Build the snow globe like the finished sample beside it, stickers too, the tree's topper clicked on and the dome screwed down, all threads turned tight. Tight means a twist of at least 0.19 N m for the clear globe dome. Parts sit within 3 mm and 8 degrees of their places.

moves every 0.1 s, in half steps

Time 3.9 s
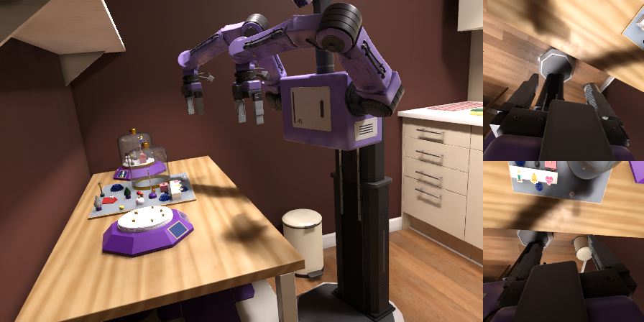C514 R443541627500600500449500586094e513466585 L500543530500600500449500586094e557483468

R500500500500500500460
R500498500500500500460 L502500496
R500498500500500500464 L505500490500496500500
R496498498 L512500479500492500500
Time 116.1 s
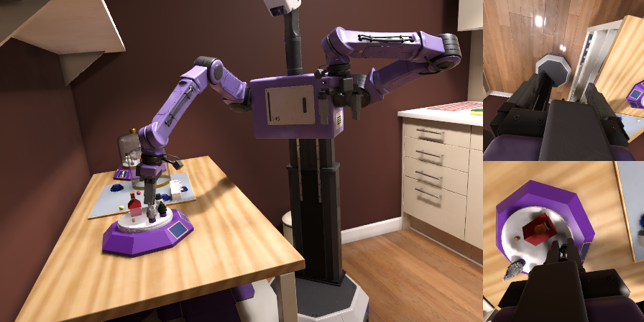C514 R412598515478597500499500600017e468497570 L567545506500600500404500472094e649504521

R498508502
R500512500
R500512500
R500512500
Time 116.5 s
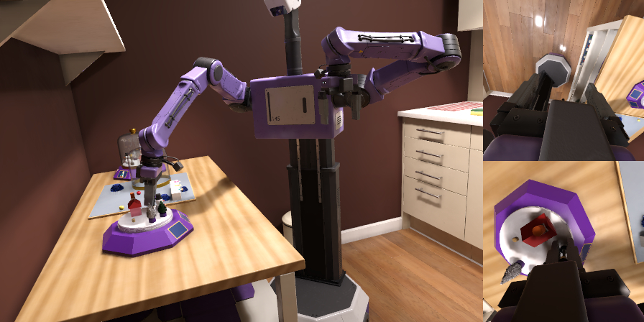C514 R412599515478597500499500600017e467498570 L567545506500600500404500472094e649504521

R500512500
R500512500
R500510500
R500506500
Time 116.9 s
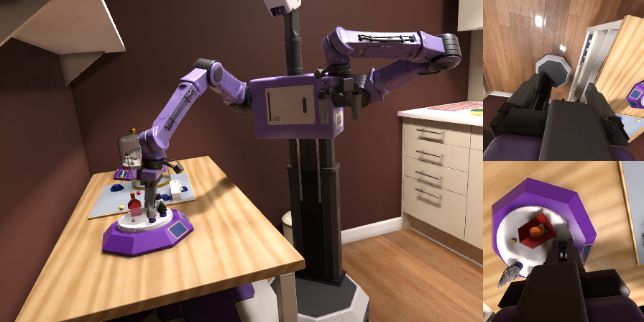C514 R412601515478597500499500600017e467500569 L567545506500600500404500472094e649504521

hold
hold
R500500502500500500510
hold
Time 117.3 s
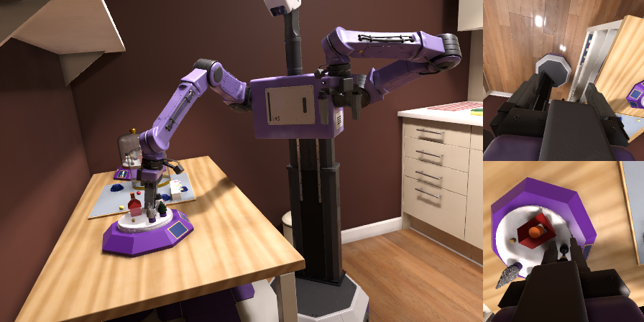C514 R412601515478597500499500600027e467500569 L567545506500600500404500472094e649504521

hold
R500500500
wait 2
R500498500
R500494500
R500484500
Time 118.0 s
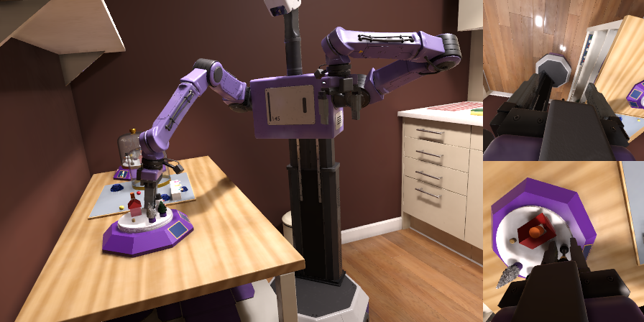C514 R412601515478597500499500600027e467499569 L567545506500600500404500472094e649504521

R500472500
R500456500
R500442500
R496432502500498500500
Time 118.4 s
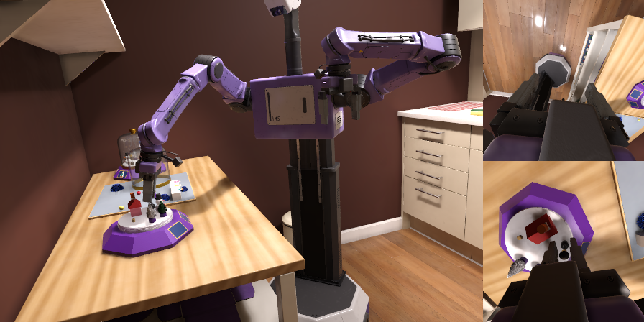C514 R412595515477597499499500600027e468496571 L567545506500600500404500472094e649504521

R489428507500496500500
R474432518500488500500
R455440532500480500500
R433454552502470500500
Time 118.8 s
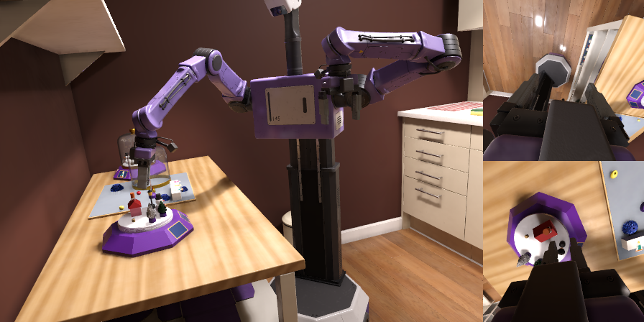C514 R407583518477597498491500600027e467490575 L567545506500600500404500472094e649504521

R415466571502460500500
R409476590500450500500
R412482605500444500500
R425486618500438500500
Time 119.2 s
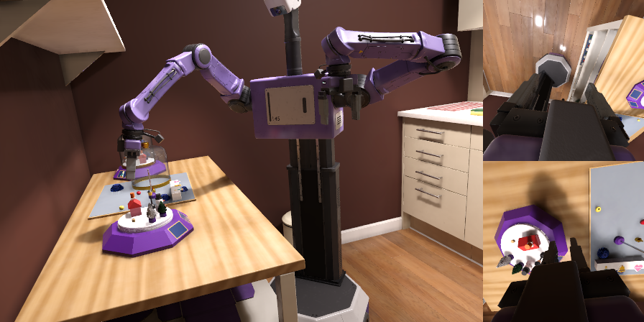C514 R393579533479597492465500594027e457484587 L567545506500600500404500472094e649504521

R442488627500436500500
R464490635500436500500
R485490639500436500500
R507494639502438500500
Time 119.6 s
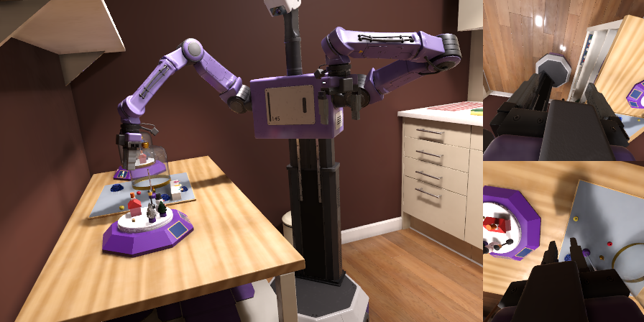C514 R386577552482597485437500578027e448478608 L567545506500600500404500472094e649504521

R524500635502442500500
R533508621502450500500e496484630
R537514602500458500500
R532518573500470500500
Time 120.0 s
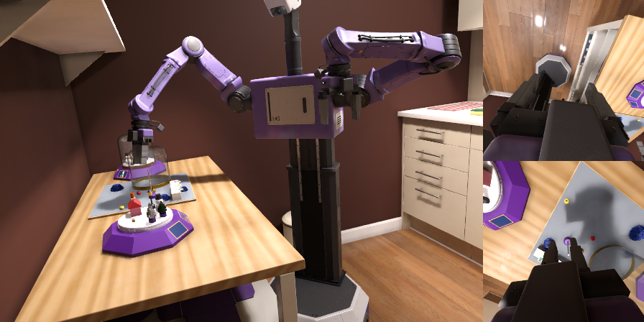C514 R391578574487597480416500554027e447474629 L567545506500600500404500472094e649504521

R522520548502482500500e505498537
R512518525e503496506
R505512512502496500500e505496490
Re503496490
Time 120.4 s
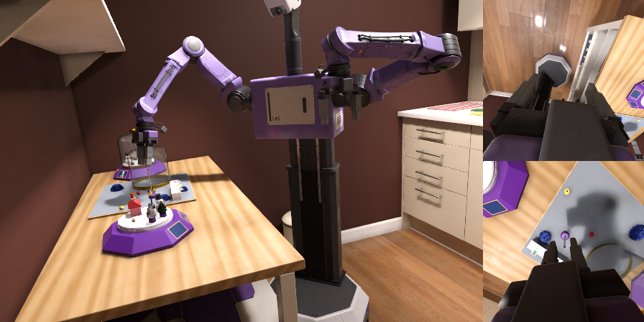C514 R393581578488597480413500549027e447474634 L567545506500600500404500472094e649504521

hold
hold
hold
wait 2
R500502498
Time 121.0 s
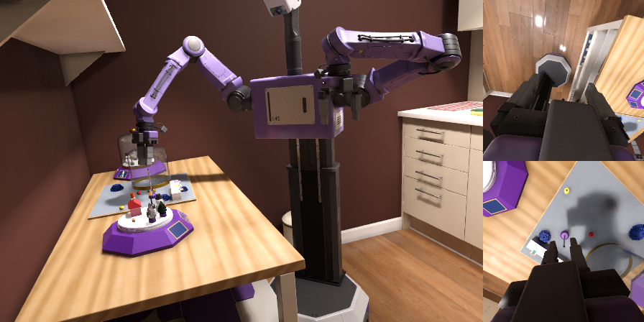C514 R393581579489597480413500549027e447474633 L567545506500600500404500472094e649504521

R502508500
R502520500
R502536500500500498500
R502556500
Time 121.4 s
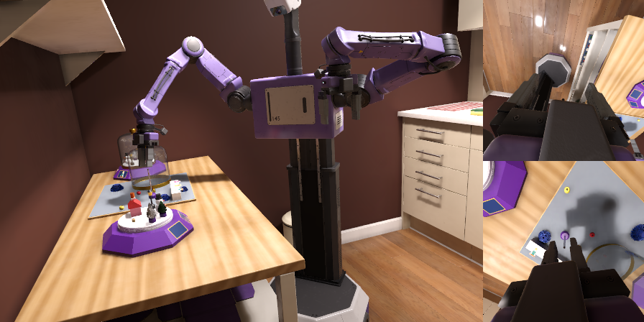C514 R394583578489597480413500549027e446475632 L567545506500600500404500472094e649504521

R502572502
R500580502
R500580502
R500568500
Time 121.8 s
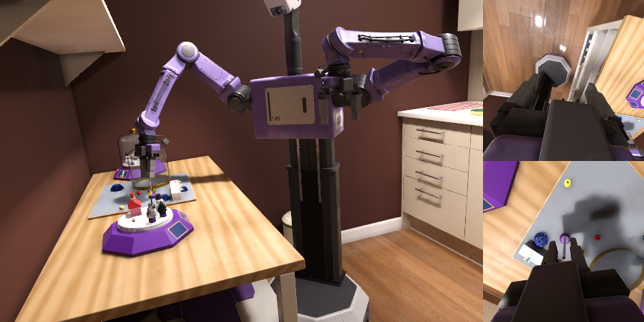C514 R394596579490598481413500549027e441480628 L567545506500600500404500472094e649504521

R500552500
R500532500
R500518500
hold
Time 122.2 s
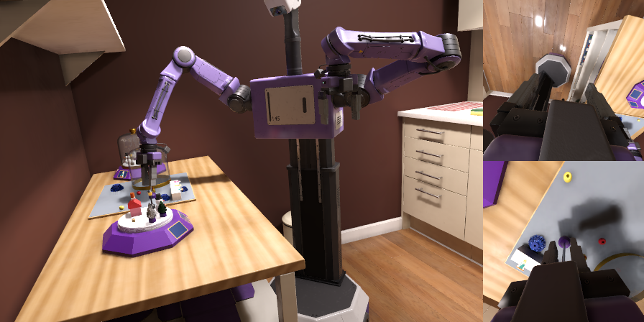C514 R394602579489598481413500549027e438484626 L567545506500600500404500472094e649504521

hold
hold
R500500500500500500473
hold
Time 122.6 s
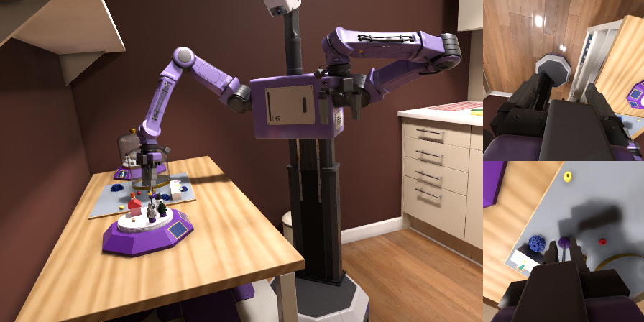C514 R394603578489597480413500549010e437484626 L567545506500600500404500472094e649504521

hold
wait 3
R502496500
R502492500
R502482496
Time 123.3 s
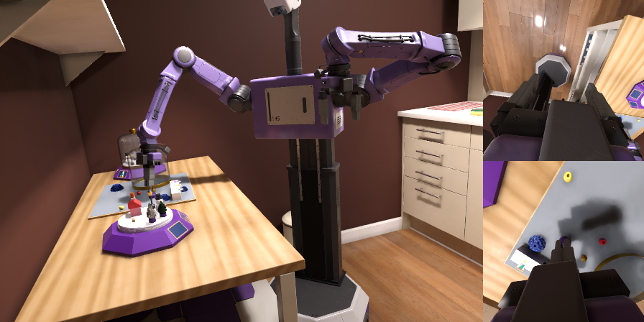C514 R394602578489597480413500549004e438483626 L567545506500600500404500472094e649504521

R501470488
R503456470
R507444448
R511436421
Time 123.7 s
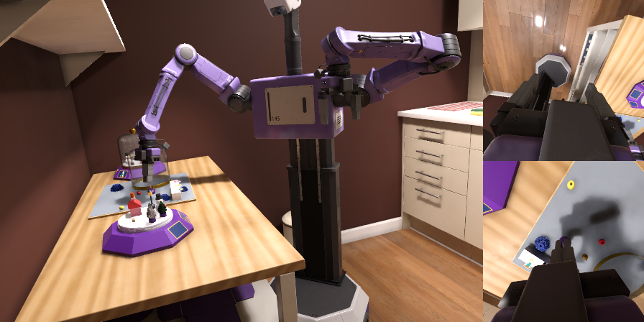C514 R394598576489597480413500549004e440481625 L567545506500600500404500472094e649504521

R513434399
R515436383
R515440375
R516440371
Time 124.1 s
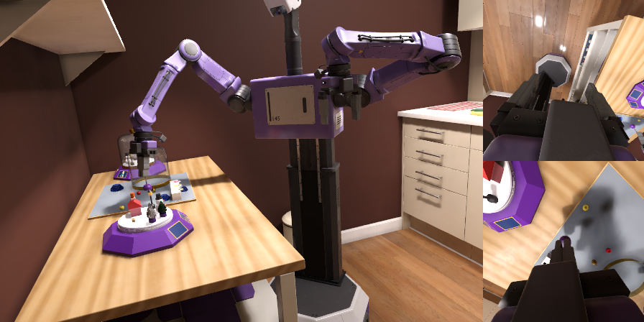C514 R396586557489598481413500549005e444478616 L567545506500600500404500472094e649504521

R518440369
R518440369
R518442369
R518442369
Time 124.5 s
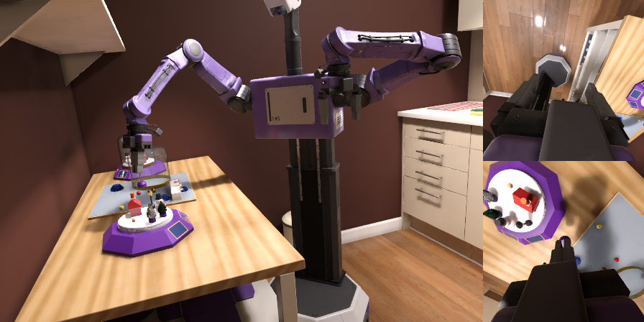C514 R399576536489598481413500549005e448479604 L567545506500600500404500472094e649504521

R518444369
R516452367
R516464367
R516488367
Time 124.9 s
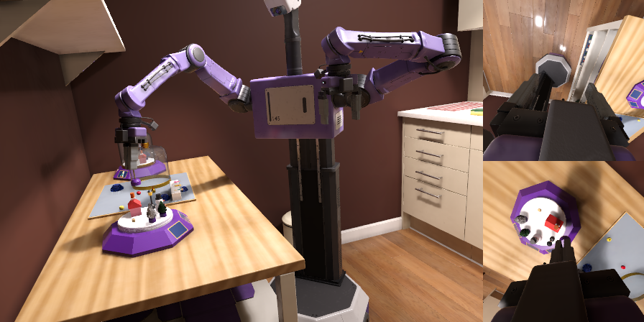C514 R401568515489598481413500549005e451486591 L567545506500600500404500472094e649504521

R516512371
R515540383
R513562399
R511576425
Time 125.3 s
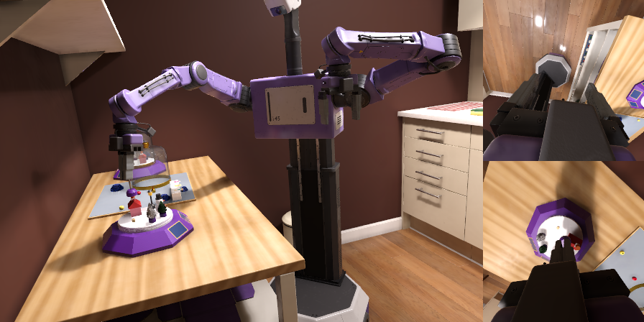C514 R404572495490598481413500549005e452503576 L567545506500600500404500472094e649504521

R507580450
R503568472
R499550488
R498530496
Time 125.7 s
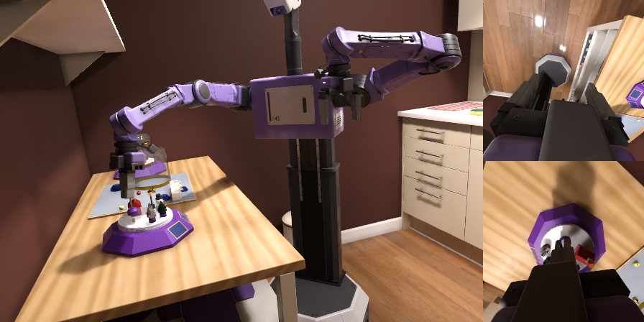C514 R405583489490598481413500549005e453518570 L567545506500600500404500472094e649504521

R498516500
R500508500
hold
hold
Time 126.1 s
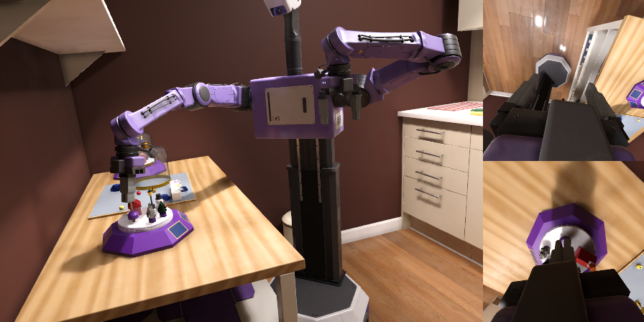C514 R405586488489598481413500549005e453519570 L567545506500600500404500472094e649504521

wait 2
R498502502
R498506502
R498510502
R498512500
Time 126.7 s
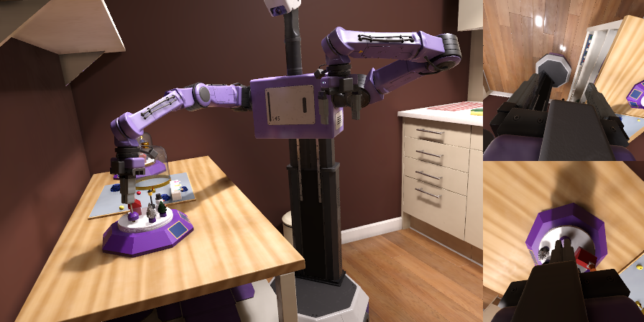C514 R404587489489598481413500549005e453520570 L567545506500600500404500472094e649504521

R498512500
R500512500
R500512500
R500512500
